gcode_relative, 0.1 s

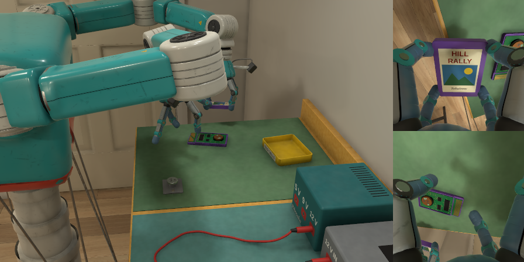R 396 -74 880, 21 -4 -98, -53 84 -15, 59, tips 0 -42 123, 96 0 109, 0 30 123, -96 0 109. L 529 73 859, -7 -20 -98, 41 -90 15, 80, tips 0 48 123, 43 0 123, 0 -45 123, -46 0 123. Base. Camera 224 -931 1329, 20 86 -47, 97 -23 -1

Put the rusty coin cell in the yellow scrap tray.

T1 G91 G1 X5.2 Y1.4 Z-1.2 A0.4 B0.3 C-2.7 S44.0
T1 M100 (thumb) 0.0 3.5 0.0
T2 G91 G1 X0.0 Y0.0 Z0.0 A0.0 B0.0 C0.0 S64.9
T2 M100 (ring) 0.0 0.0 -1.0
